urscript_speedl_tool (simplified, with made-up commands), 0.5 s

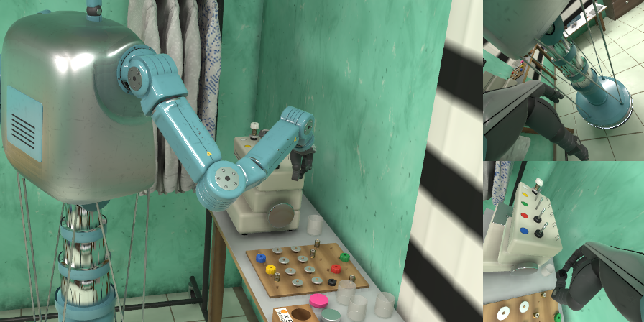R 208 776 1706, 1 100 0, 44 0 90, 7, tips 17 31 106, 18 62 108, 6 45 63. L -458 924 1981, -7 100 6, -62 -9 78, 96, tips 15 12 123, 21 -106 124, 4 -106 125. Base. Camera 1752, 3 40 92, 100 -6 0

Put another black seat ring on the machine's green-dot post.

right: speedl(in_tool([0.160, 0.105, -0.089, -0.01, 0.01, 0.24]), a=5)
right: rq_move(255)
right: set_thumb([0.000, 0.000, 0.000])
right: set_index([0.000, 0.000, 0.000])
right: set_middle([0.000, 0.000, 0.000])
left: speedl(in_tool([0.000, 0.000, 0.000, 0.00, 0.00, 0.00]), a=5)
left: rq_move(0)
left: set_thumb([0.000, 0.000, 0.000])
left: set_index([0.000, 0.000, 0.000])
left: set_middle([0.000, 0.000, 0.000])
set_base([0.000, 0.000, 0.000])
